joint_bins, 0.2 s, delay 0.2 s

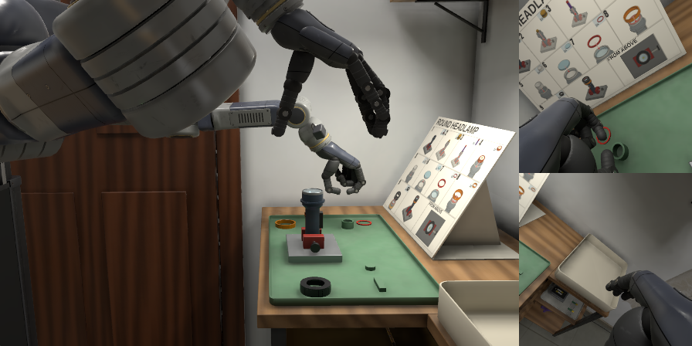R joints 41 102 -55 112 79 -106 67, 433 -130 316, 0 0 -100, 100 0 0, 96, tips 15 -12 123, 21 106 124, 4 106 125, -13 107 122, -28 104 102. L joints 74 78 -86 85 65 -59 22, 548 424 91, -1 0 -100, -99 -14 1, 6, tips 17 -31 106, 18 -60 107, 6 -44 73, -10 -41 65, -21 -39 59. Torso joints 544. Base. Camera 357 -712 372, -1 98 -19, 100 1 -2

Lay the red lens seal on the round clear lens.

128 128 128 128 128 128 128 255 128 128 128 128 128 128 128 128 128 128 128 128 128 128 128 118 122 132 99 139 136 98 9 128 128 128 128 128 128 128 128 129 127 128 128 128 128 128 128 128 128 128
